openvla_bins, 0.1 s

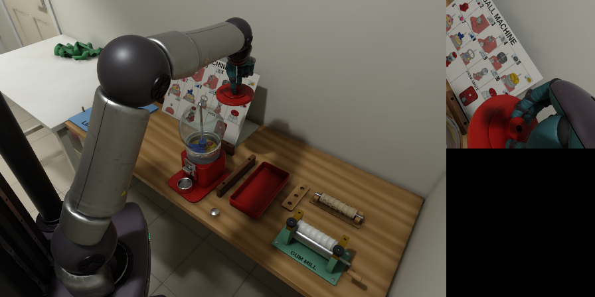R 36 -188 933, 2 73 68, 16 -67 72, 23, tips 15 26 124, 23 65 125, 5 64 125, -10 43 56, -22 41 51. Base. Camera 823, 0 -74 -67

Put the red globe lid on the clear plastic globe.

113 127 118 128 121 121 22 128 128 128 128 128 128 128 128 128 128 128 128 128 128 128 128 128 128
